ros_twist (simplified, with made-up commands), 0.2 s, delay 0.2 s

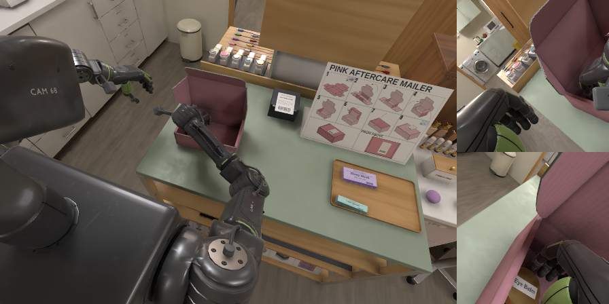R 525 69 871, 0 1 -100, 99 10 1, 59, tips 15 10 124, 21 84 126, 4 84 125, -12 84 122, -27 86 109. L 479 236 1034, 17 -7 -98, -92 36 -18, 42, tips 15 -19 124, 21 -76 125, 4 -75 125, -13 -75 122, -27 -78 110. Base. Camera 23 -218 1580, 53 15 -83, 35 -94 5

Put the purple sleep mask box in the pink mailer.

right_twist: {linear: {x: -0.034, y: -0.185, z: 0.146}, angular: {x: 0.00, y: 0.00, z: 0.00}}
right_gripper: {position: 0.077}
right_thumb: {thumb_x: 0.000, thumb_y: 0.000, thumb_z: 0.000}
right_index: {index_x: 0.000, index_y: 0.000, index_z: 0.000}
right_middle: {middle_x: 0.000, middle_y: 0.000, middle_z: 0.000}
right_ring: {ring_x: 0.000, ring_y: 0.000, ring_z: 0.000}
right_little: {little_x: -0.001, little_y: 0.007, little_z: -0.002}
left_twist: {linear: {x: 0.000, y: 0.000, z: 0.000}, angular: {x: 0.00, y: 0.00, z: 0.00}}
left_gripper: {position: 0.042}
left_thumb: {thumb_x: 0.000, thumb_y: 0.000, thumb_z: 0.000}
left_index: {index_x: 0.000, index_y: 0.000, index_z: 0.000}
left_middle: {middle_x: 0.000, middle_y: 0.000, middle_z: 0.000}
left_ring: {ring_x: 0.000, ring_y: 0.000, ring_z: 0.000}
left_little: {little_x: 0.000, little_y: 0.000, little_z: 0.000}
cmd_vel: {linear: {x: 0.000, y: 0.000}, angular: {z: 0.00}}
